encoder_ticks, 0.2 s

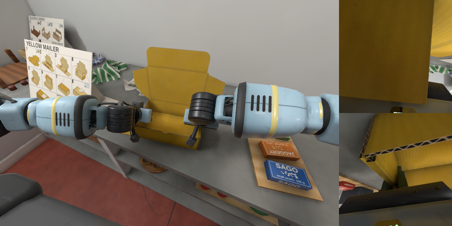R joints 128 11 -106 94 63 -76 90, 582 -5 814, 51 -5 -86, 0 100 -6, 12. L joints 112 54 -97 123 22 -71 87, 588 235 825, 80 4 -60, -4 100 0, 2. Torso joints 318. Base. Camera 218 22 1221, 68 19 -70, 27 -96 0
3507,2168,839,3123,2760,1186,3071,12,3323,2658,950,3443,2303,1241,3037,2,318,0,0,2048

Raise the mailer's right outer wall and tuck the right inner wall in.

3486,2139,812,3086,2753,1165,3083,1,3317,2657,946,3443,2283,1244,3042,0,317,0,0,2048
